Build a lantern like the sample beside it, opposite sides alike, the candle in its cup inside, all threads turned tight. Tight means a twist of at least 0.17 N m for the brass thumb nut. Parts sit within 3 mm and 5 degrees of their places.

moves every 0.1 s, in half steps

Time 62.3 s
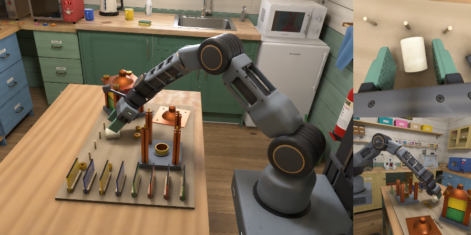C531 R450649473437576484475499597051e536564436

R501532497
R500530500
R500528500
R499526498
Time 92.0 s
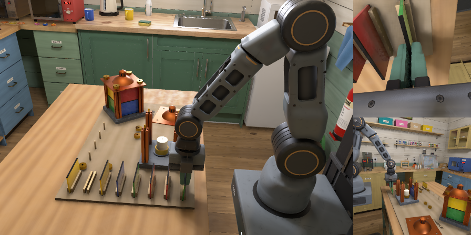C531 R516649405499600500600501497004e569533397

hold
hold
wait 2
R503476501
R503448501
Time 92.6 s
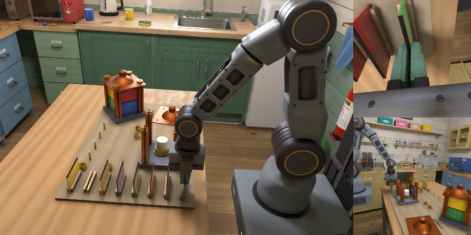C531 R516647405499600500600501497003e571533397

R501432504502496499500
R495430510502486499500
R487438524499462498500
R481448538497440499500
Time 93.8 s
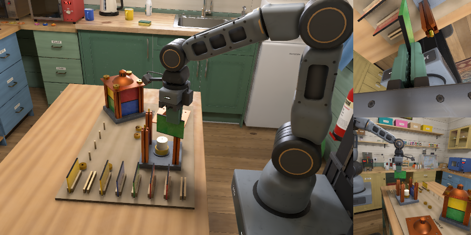C531 R506611428501600500534500594003e579532397

R484464535503444501500
R489476525503460501500
R494488513500480500500
hold
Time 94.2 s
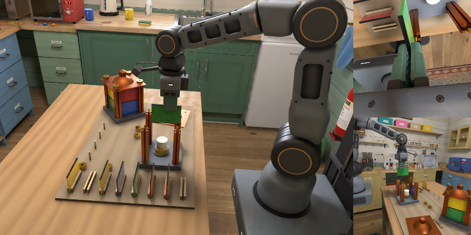C531 R504605433501600501504499600003e577532399

hold
hold
hold
R487506500
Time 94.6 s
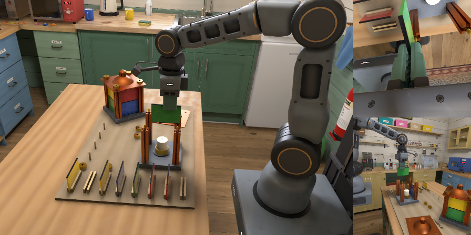C531 R503605433500600501504499600003e576532399

R475516502
R480526503
R494528500
R502522499
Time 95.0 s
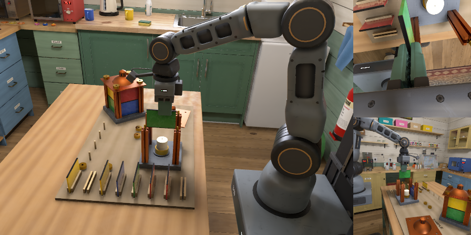C531 R500611434501600500504499600003e572533401

R500516500
R500510500
R500510500
hold
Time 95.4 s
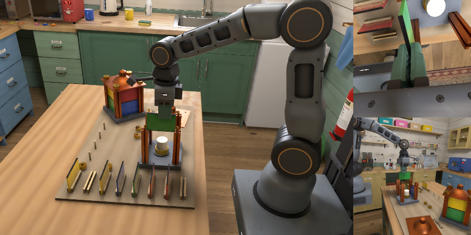C531 R500613434500600501504499600003e571533401

R500502500500498500500
hold
hold
R500524500
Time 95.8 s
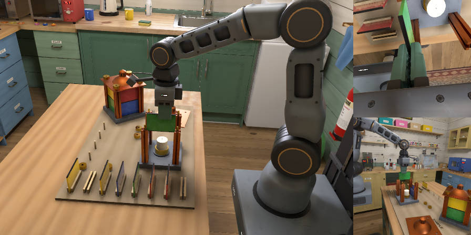C531 R500614434500600501503499600003e571533401

R500552500
R500566500
R502572499
R502574499
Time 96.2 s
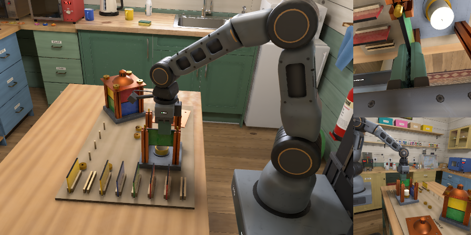C531 R500629434501600500503500600003e566534403

R500572500
R500560500
R502546499
R502532499
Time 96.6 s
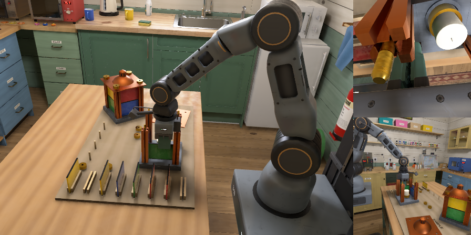C531 R500642434500600500503500600003e559537407

R500520500
hold
hold
hold
R500500500500500500511
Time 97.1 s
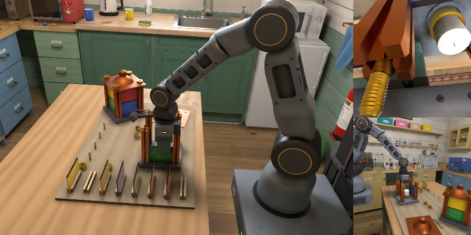C531 R500643434500600500503500600003e557538407

hold
hold
hold
hold
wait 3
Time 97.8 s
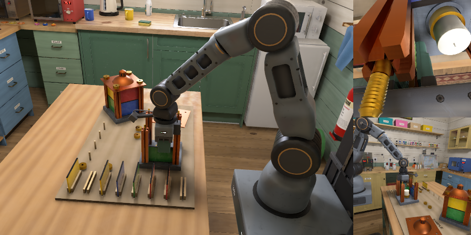C531 R500643434500600500503500600014e557538407

R500474500
R498446501
R500428500
R500418500
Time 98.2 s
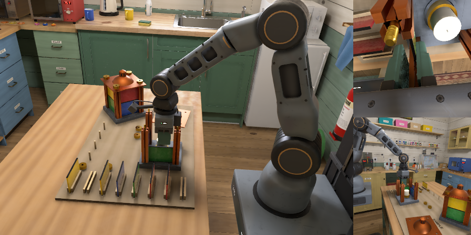C531 R500633434500600501503499600014e563535405

R497418497
R493428492500506500512
R485468480500532500500
R478508467500560500500
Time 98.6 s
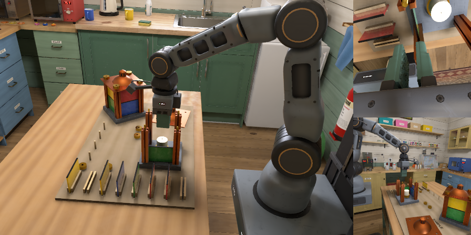C531 R499619431500600501513499599014e569534402

R471532459500572500500
R469540453500576500500
R469542453500576500500
R469542453500576500500
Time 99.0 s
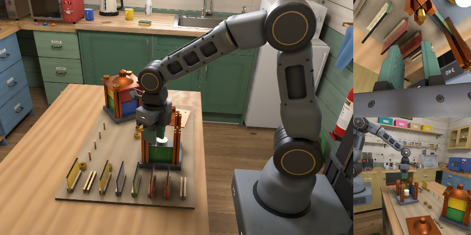C531 R492627422500600501564499576026e562535401

R469542453500574500500
R469542453498576501500
R469542453498576501500
R471540457501572502500
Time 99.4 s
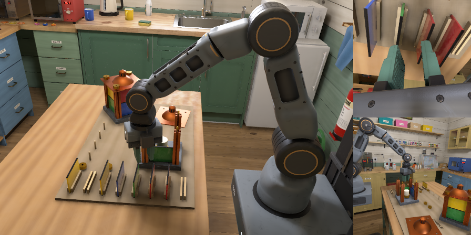C531 R485637411500600500595500530026e553539400

R477532464501558502500
R485522474500542500500
R492510488500522500500
hold
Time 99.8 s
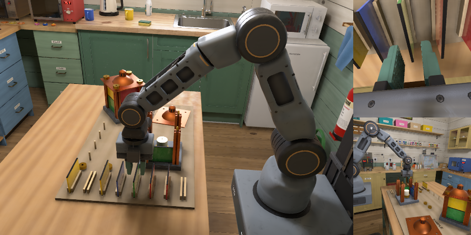C531 R481642405500600501600500497026e548541399

hold
hold
hold
R497514503
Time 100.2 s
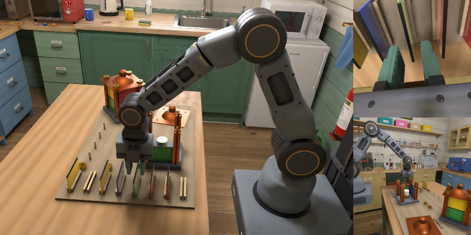C531 R481642406500600501600500497026e548541399

R496528506500502500500
R495532504
R499528503
R500516500
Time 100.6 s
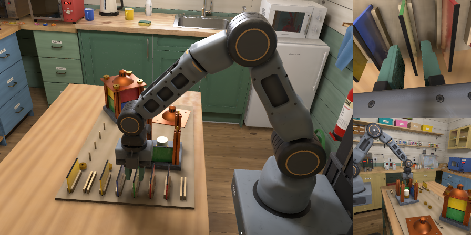C531 R480649406500600501600500496026e544543399

hold
hold
R500498500500500500474
hold
R500500500
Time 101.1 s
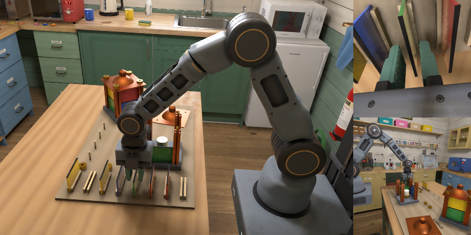C531 R480649406500600501600500496018e543544399

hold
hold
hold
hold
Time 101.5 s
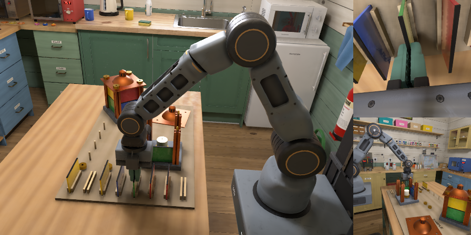C531 R480649406500600501600500496003e543544399

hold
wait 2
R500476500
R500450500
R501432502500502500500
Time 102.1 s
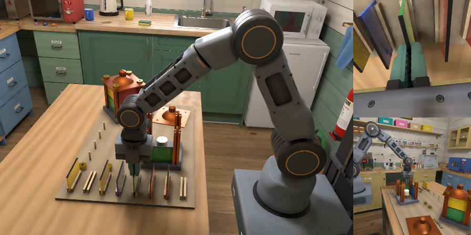C531 R480641406500600501600500496004e546542399

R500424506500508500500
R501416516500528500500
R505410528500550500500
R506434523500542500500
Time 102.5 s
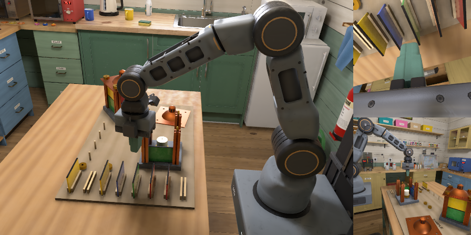C531 R481623411499600501596501472000e556537399

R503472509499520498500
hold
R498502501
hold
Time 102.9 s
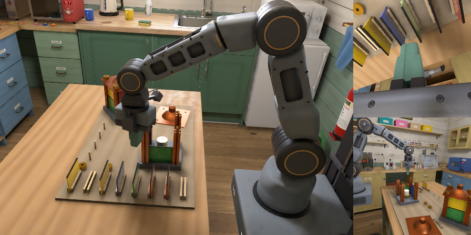C531 R481621411500600500594500467000e557537399

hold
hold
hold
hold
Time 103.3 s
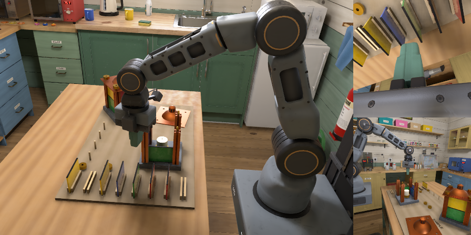C531 R481621411500600501595500467000e557537399

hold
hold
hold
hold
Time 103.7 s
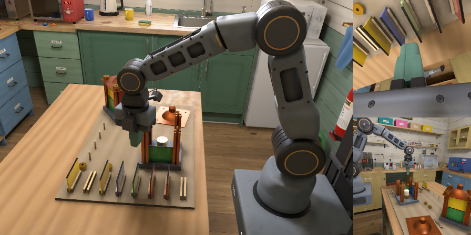C531 R481621411500600501595500467000e557537399

R499524492500490500526
R499552485500480500500
R497574480500470500500
R496582476501466502500
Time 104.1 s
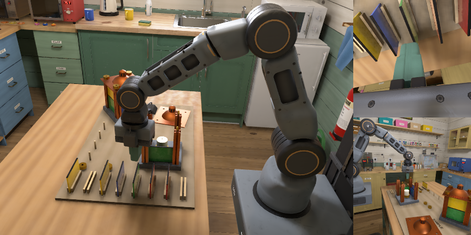C531 R481634408500600501599500484003e553539399

R495566480501472502500
R498544488500480500500
R500522494
hold
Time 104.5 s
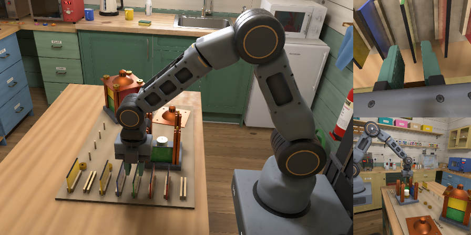C531 R480642405500600501600500497026e547541398

hold
hold
hold
hold
R501514502
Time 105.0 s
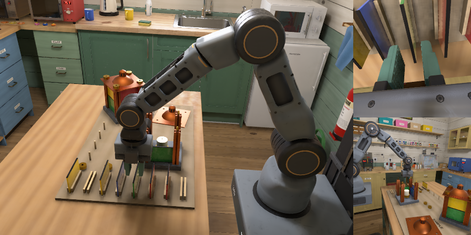C531 R480642405500600501600500496026e547541398

R499528504
R499530504
R501524502
R502514499
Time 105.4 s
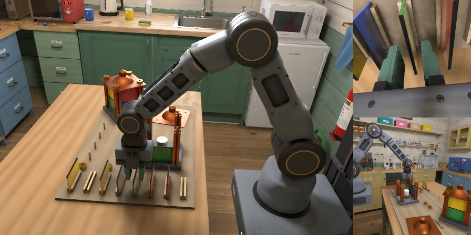C531 R480648406500600501600500496026e544543399

hold
hold
R500498500500502500474
hold
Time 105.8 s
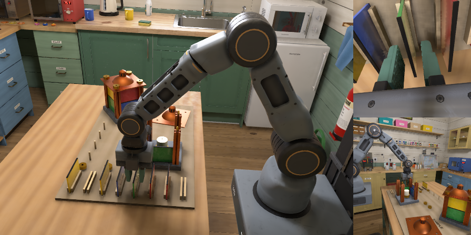C531 R480649406500600501600500495026e544543399

hold
hold
hold
hold
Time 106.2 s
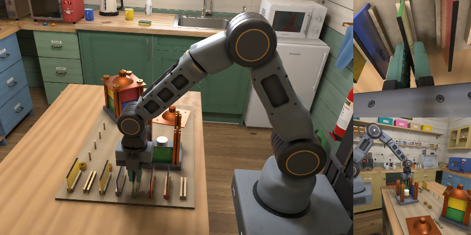C531 R480649406500600501600500495006e544543399

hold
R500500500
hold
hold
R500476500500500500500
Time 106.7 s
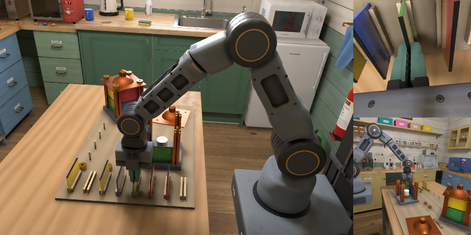C531 R480648406500600501600500496003e544543399

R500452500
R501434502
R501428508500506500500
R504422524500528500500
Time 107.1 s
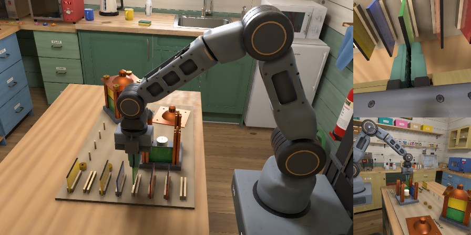C531 R481633407500600501600501491004e551539399

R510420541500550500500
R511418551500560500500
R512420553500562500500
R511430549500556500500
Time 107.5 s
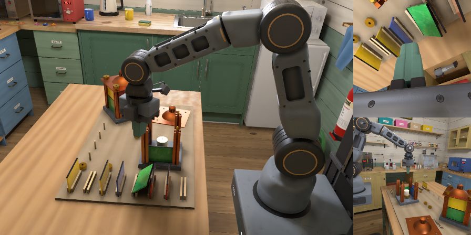C531 R483615418499600501585501448000e560536400

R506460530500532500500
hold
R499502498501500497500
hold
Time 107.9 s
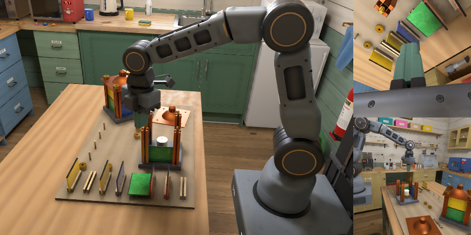C531 R484612420500600501580501441000e561535401

R500500500500500500500
R497508497500496500526
R490524489500486500500
R478542480500476500500
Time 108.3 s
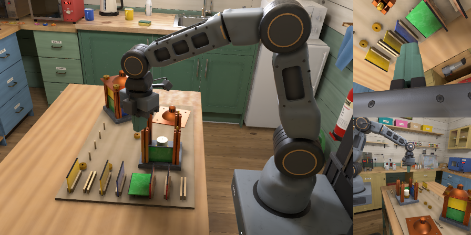C531 R482616419500600501584501446000e560536401

R471558472500466500500
R467568467500460500500
R465574466500456500500
R465572466500456500500
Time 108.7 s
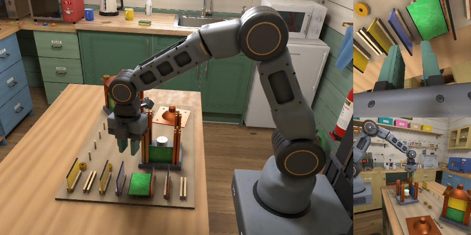C531 R475631411500600501597500475026e549540400

R468566469498460501500
R474554475499468503500
R482536483501480502500
R490520489500488500500
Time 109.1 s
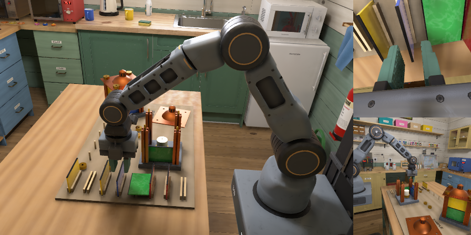C531 R470641406500600501600500496026e540545399

R496508495
hold
hold
hold
R497514503
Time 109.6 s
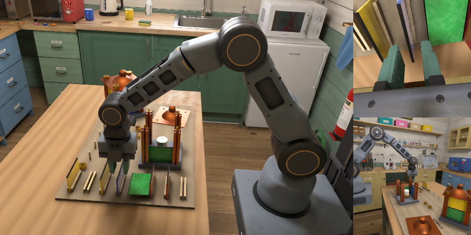C531 R469642406500600501600500497026e540546399

R494528506
R496532506
R499526503
R500514500
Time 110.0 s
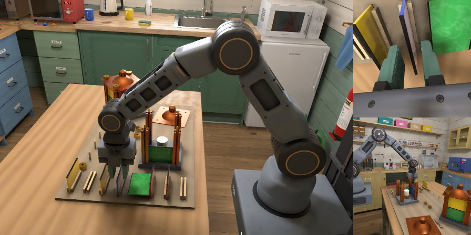C531 R469648407500600501600500497026e536549400

hold
hold
R500500500501500502474
R500500500
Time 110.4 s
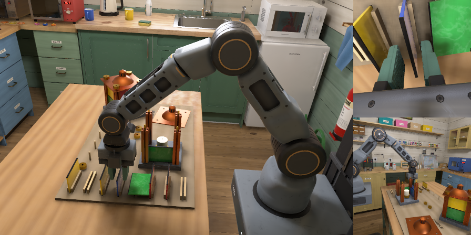C531 R468649407499600501600501497026e536549400

hold
hold
hold
hold
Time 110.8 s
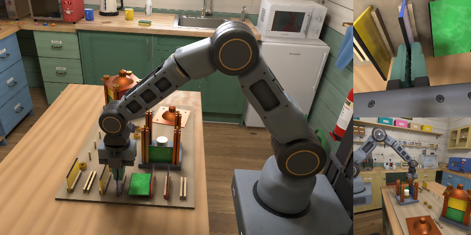C531 R468649407499600501600501497003e536549400

hold
hold
R500476500
R500450500
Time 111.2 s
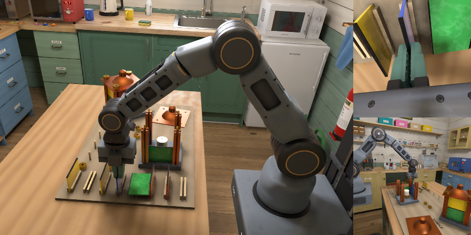C531 R468645407499600501600501497003e537548400

R503434501
R503428503
R510416509
R518410515
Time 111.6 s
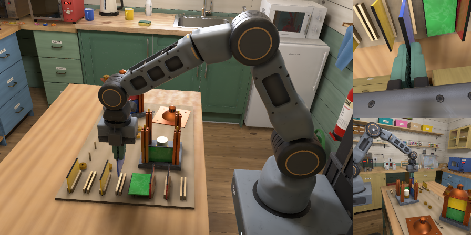C531 R470628408499600501600501497003e545543399

R523408518
R524410521
R529414524
R536418530
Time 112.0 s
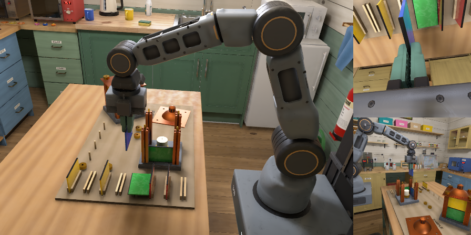C531 R477608413499600501600501497003e556537399

R550436542
R564460552
R571484558
R573502559
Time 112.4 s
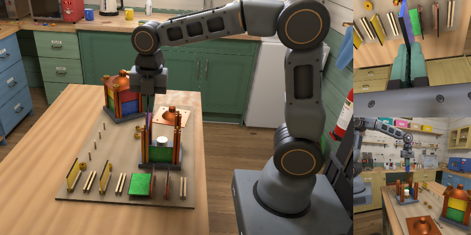C531 R491601425499600501600501497003e568534400

R571514558
R565520554
R550520542
R532516527
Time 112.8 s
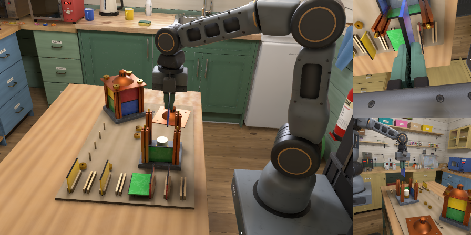C531 R504605435499600501600501497003e576532399

R515510512
hold
R500500500
hold
R503500503
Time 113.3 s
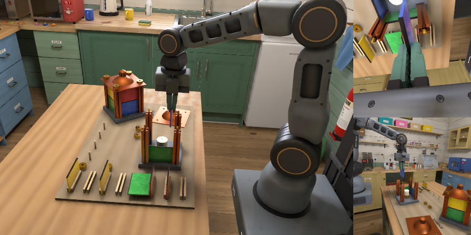C531 R505606436500600501600500497003e577532399

R515502520
R525504536
R524516534
R519528523
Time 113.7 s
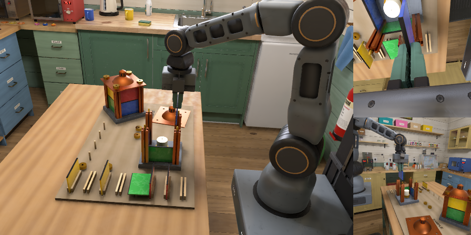C531 R510608442500600501600500497003e578532399

R508528512502498499500
R503522503
R500518500500500500500
R500514500
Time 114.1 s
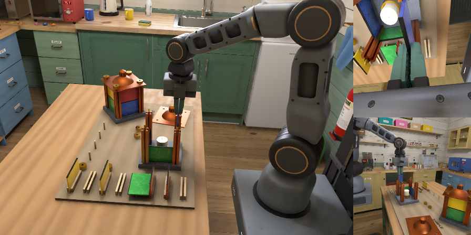C531 R510613443500600501600500497003e576532400

hold
hold
hold
R500526500
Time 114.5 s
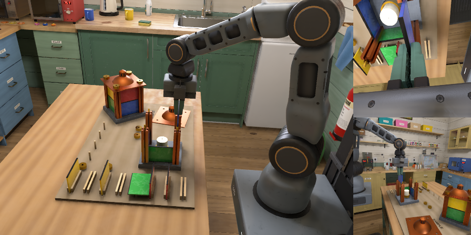C531 R510614443500600501600500497003e576532401

R500552500
R500566500
R500572500
R500574500
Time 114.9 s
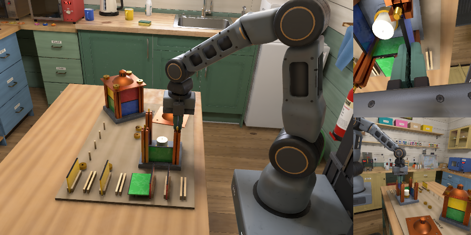C531 R510630443500600501600500497003e570534404

R500572500
R502558499
R502546499
R500532500
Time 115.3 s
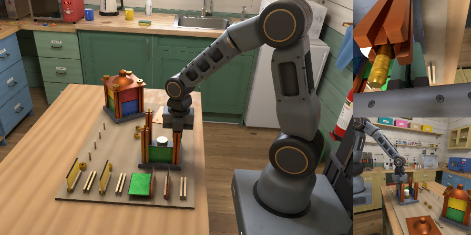C531 R510642443500600501600500497003e564536409

R500520500
hold
R500502500
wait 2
R500500500500500500511
